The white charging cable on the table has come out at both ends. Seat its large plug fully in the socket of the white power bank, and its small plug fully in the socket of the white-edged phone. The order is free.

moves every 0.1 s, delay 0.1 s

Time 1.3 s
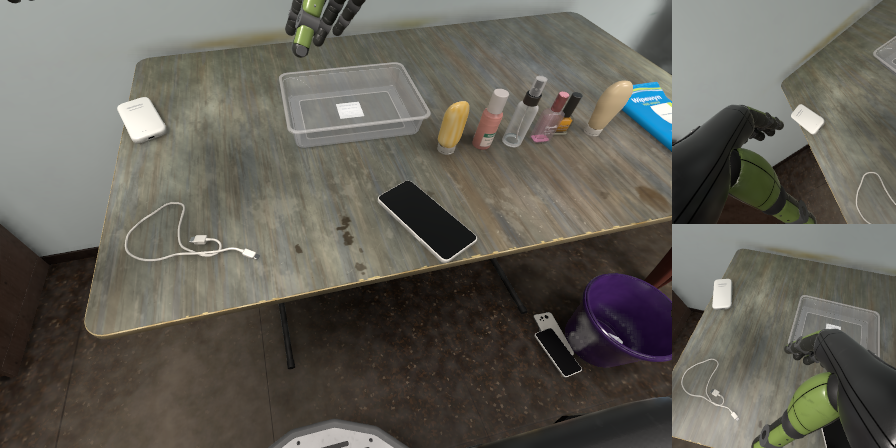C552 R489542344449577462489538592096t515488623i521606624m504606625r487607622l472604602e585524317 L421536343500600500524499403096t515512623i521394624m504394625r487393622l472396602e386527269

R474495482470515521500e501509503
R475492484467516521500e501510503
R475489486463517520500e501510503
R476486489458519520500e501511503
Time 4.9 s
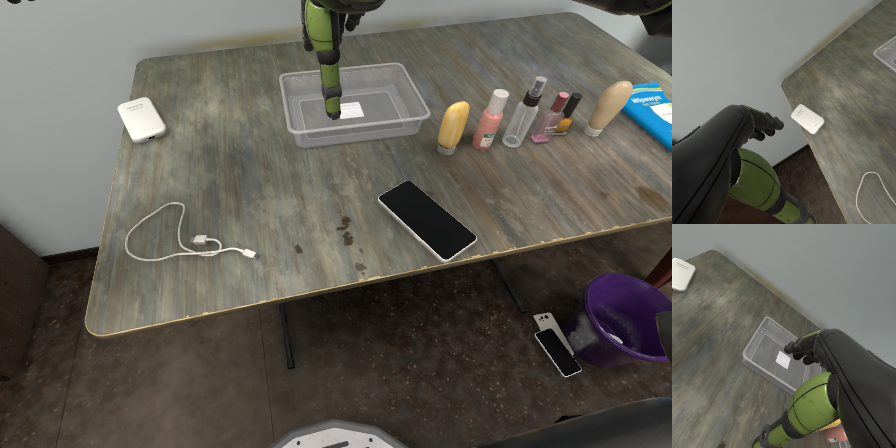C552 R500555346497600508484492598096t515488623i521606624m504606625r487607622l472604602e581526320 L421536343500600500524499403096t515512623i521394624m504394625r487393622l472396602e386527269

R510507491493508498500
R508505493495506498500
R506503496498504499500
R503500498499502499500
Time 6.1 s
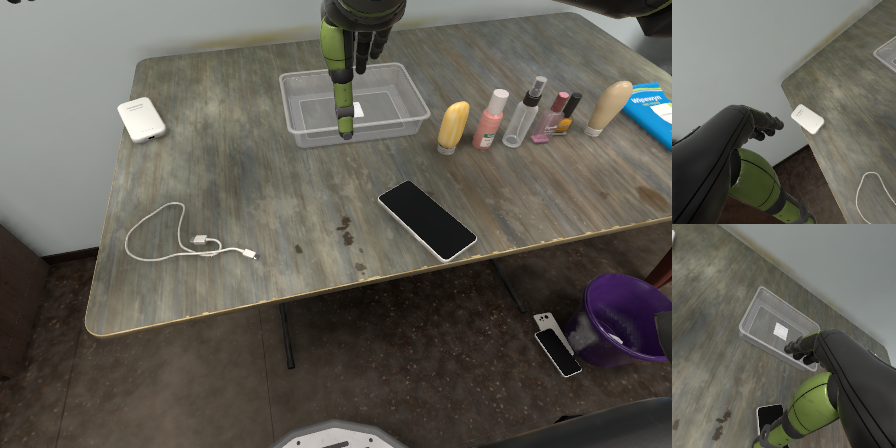C552 R504558343500600500494500600096t515488623i521606624m504606625r487607622l472604602e580526320 L421536343500600500524499403096t515512623i521394624m504394625r487393622l472396602e386527269

hold
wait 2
Li501500500r500508501l500501501
Li502500500m501500500r500538496l502520507
Lm502500500r502563471l505552499
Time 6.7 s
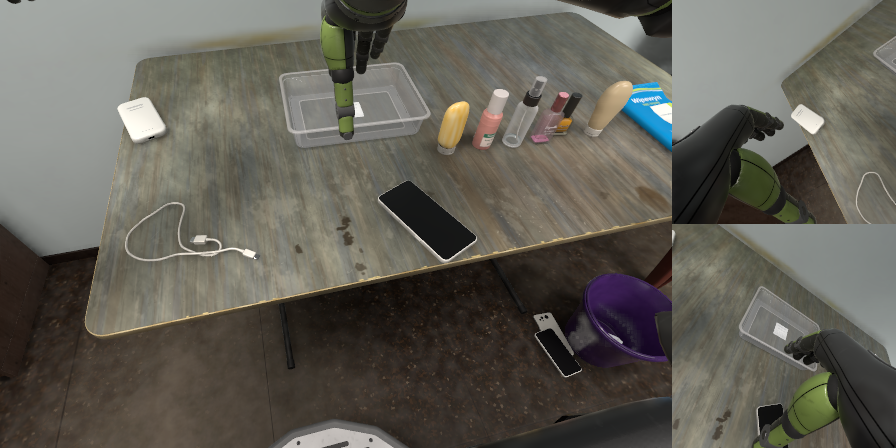C552 R504558343500600500494500600096t515488623i521606624m504606625r487607622l472604602e580526320 L421536343500600500524499403096t515512623i522395624m504394625r488398622l472397603e386527269

Li502500500r502555450l507563472
Lr502529451l505543453
Lr501506474l502516460
Ll500500483
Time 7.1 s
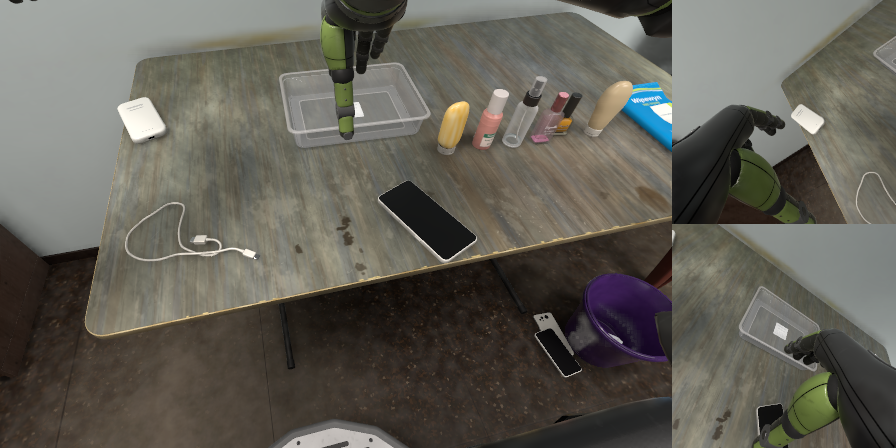C552 R504558343500600500494500600096t515488623i521606624m504606625r487607622l472604602e580526320 L421536343500600500524499403096t515512623i524395624m506394625r489460572l479462571e386527269

Lr501500498l501500497
L499506505501504502500t500495501i500508501m500505500r500500496l501499497
L497519516502510505500
L495528524503515507500t500495501m500505500
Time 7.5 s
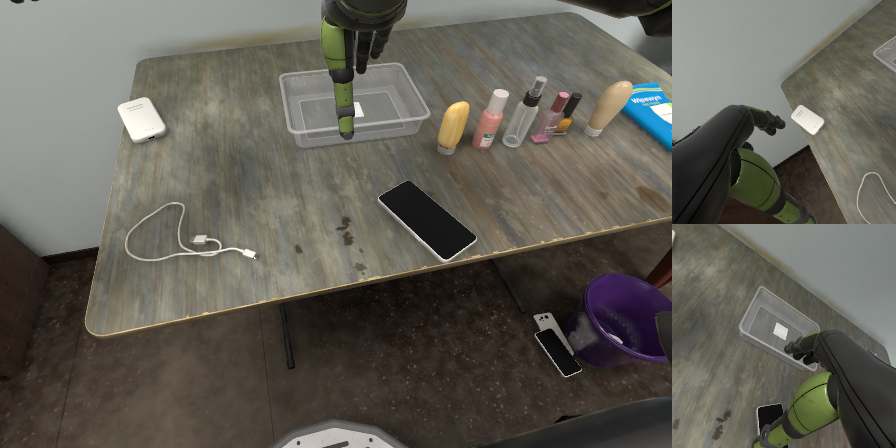C552 R504558343500600500494500600096t515488623i521606624m504606625r487607622l472604602e580526320 L420538345498600500520501402096t515510624i524399625m506396625r490460567l479461561e386529269

L494531527503517508500t500495500m500505500l500500499
L493530526504516508500t500491502i500503501l500500499
L494530526504516508500t500498500i500499500
L494530525504516508500i500499500
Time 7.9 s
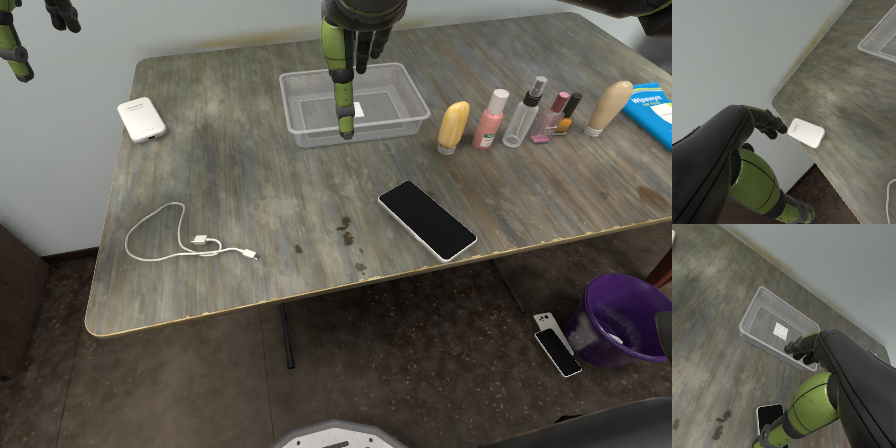C552 R504558343500600500494500600096t515488623i521606624m504606625r487607622l472604602e580526320 L417552357487599506495506400084t515502625i524404626m506402625r490460566l479461560e386537272

L495531526503517509500
L494531526503517509500
L494530526504516508500e504514507
L494531526504516508500e505513507
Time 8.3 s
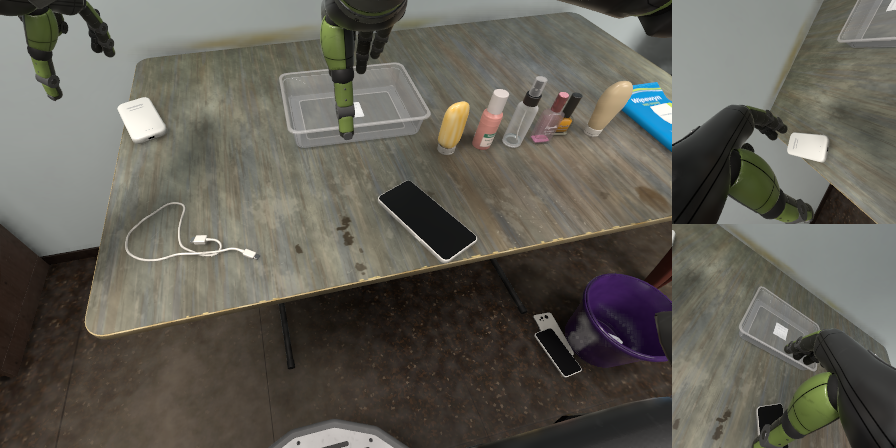C552 R504558343500600500494500600096t515488623i521606624m504606625r487607622l472604602e581526320 L414564368478597513473507404087t515504624i524402626m506402625r490460566l479461559e387543274

L494531526504517508500
L494530525504517508500
L493530525504516508500
L493530526504516508500
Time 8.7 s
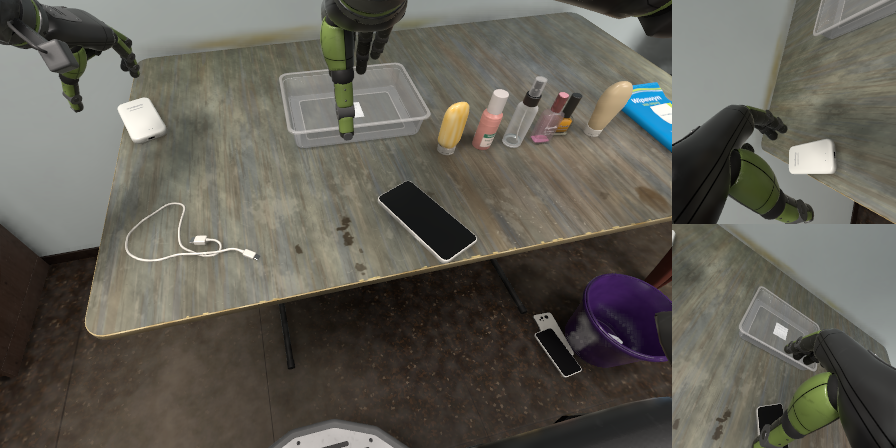C552 R504558343500600500494500600096t515488623i521606624m504606625r487607622l472604602e581526320 L410579381471592526446506416087t515504624i524402626m506402625r490460566l479461559e391551279

L493531526504517508500
L493530526504517508500
L493530526504516509500
L495523520503513507500
